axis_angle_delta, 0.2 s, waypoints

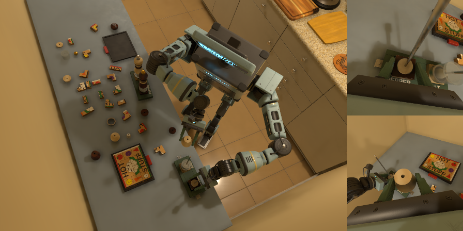R 577 75 271, 74 20 -64, 26 -97 1, 53. L 670 225 53, 56 -41 -72, -50 -86 10, 53. Base. Camera 1072 183 1514, -41 -17 -90, -57 81 10

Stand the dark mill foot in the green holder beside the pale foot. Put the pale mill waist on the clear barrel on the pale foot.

right position: 0.0 0.0 0.0; gripper: 4.9
left position: 0.3 0.4 -0.3; gripper: 4.7
base: 0.0 0.0 0.0
